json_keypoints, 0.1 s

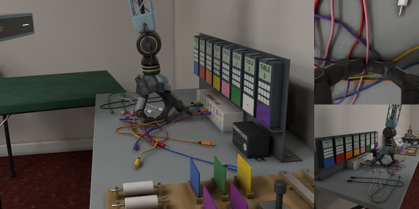R 640 40 4, 5 3 -100, 83 56 6, 5, tips 0 -16 158, 30 125 157, 0 12 160, -30 127 155. Base. Camera 705 -1193 411, -5 96 -27, 100 4 -3
{"arm": {"points": [633.8, 36.1, 123.7, 629.3, 32.8, 3.2, 649.8, 46.6, 4.6], "thumb": [0.0, -16.1, 157.5], "index": [30.3, 124.6, 156.6], "middle": [0.0, 11.9, 160.2], "ring": [-30.3, 126.8, 155.0]}, "base": [0.0, 0.0, 0.000]}

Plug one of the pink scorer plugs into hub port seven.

{"arm": {"points": [634.7, 36.5, 120.8, 632.0, 34.7, 0.4, 648.5, 45.9, 1.6], "thumb": [0.0, -12.6, 157.5], "index": [30.3, 124.2, 157.4], "middle": [0.0, 6.9, 160.2], "ring": [-30.3, 123.9, 157.8]}, "base": [0.1, 0.0, 0.000]}
